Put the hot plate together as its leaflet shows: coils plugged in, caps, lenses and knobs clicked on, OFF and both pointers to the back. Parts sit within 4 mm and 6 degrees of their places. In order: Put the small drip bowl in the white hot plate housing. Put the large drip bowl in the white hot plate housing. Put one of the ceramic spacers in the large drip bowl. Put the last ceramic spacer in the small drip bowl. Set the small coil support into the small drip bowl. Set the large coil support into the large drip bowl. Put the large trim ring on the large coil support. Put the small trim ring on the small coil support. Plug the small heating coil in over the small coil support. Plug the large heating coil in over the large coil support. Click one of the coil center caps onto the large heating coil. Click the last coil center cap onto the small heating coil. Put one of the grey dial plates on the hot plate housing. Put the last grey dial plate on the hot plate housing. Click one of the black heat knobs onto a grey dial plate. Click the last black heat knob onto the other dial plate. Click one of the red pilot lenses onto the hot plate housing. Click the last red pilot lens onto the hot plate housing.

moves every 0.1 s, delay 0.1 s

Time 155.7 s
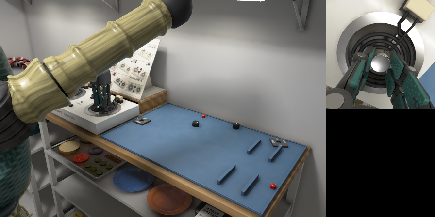C524 R436623543501600500591499459031e510515462

hold
hold
R500505500
R500503500e502505500
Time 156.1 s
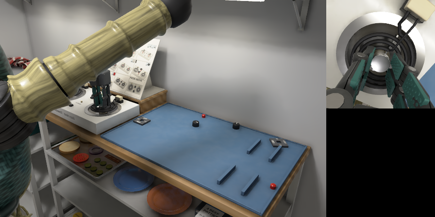C524 R436623543501600500591499458031e510515462

R500501500
R500499500
hold
hold
R500499500500500500540
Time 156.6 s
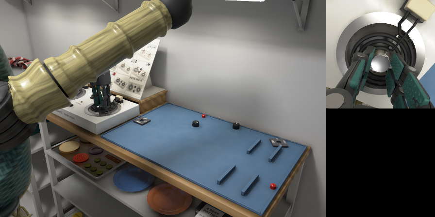C524 R436623543501600500591499458031e510516462

hold
hold
R500499500
hold
